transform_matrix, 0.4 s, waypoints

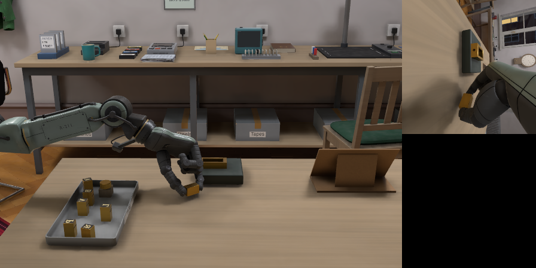R 764 -25 29, 40 -54 -74, 80 60 0, 16, tips 20 30 148, 21 80 150, 8 52 79, -13 49 71. Base. Camera 825 -1101 550, -3 94 -33, 100 3 -1
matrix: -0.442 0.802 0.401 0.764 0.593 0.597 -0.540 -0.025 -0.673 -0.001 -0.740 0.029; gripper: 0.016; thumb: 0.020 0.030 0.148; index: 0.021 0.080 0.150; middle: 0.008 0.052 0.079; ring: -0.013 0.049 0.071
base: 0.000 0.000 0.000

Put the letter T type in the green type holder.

matrix: -0.603 0.586 0.542 0.755 0.436 0.811 -0.391 -0.033 -0.668 0.000 -0.744 0.030; gripper: 0.002; thumb: 0.022 0.048 0.144; index: 0.023 0.061 0.145; middle: 0.008 0.053 0.076; ring: -0.013 0.050 0.068
